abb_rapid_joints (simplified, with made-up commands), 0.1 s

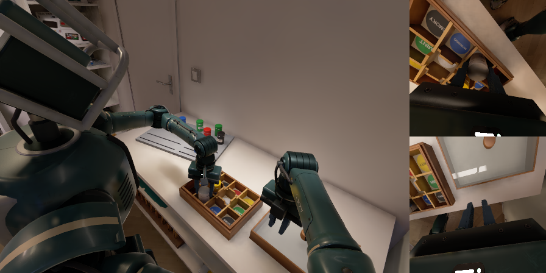R joints 102 48 -101 101 -83 87 -143, 469 -223 1012, 0 0 -100, 26 -97 0, 20. L joints 75 25 -85 107 76 -93 -53, 394 49 920, -1 1 -100, -72 70 1, 43. Torso joints 419. Base. Camera 127 -414 1500, 42 74 -53, 88 -48 2
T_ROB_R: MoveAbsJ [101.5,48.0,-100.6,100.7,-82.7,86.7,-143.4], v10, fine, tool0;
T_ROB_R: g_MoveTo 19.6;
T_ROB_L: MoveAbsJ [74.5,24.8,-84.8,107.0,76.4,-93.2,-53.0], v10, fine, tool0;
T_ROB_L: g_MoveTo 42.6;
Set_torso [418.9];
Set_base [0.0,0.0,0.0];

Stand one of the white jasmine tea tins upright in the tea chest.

T_ROB_R: MoveAbsJ [101.5,48.0,-100.6,100.6,-82.7,86.7,-143.5], v10, fine, tool0;
T_ROB_L: MoveAbsJ [74.0,24.8,-85.2,106.7,75.8,-92.7,-53.2], v50, fine, tool0;
T_ROB_L: g_MoveTo 32.7;
Set_base [-0.2,0.1,0.0];
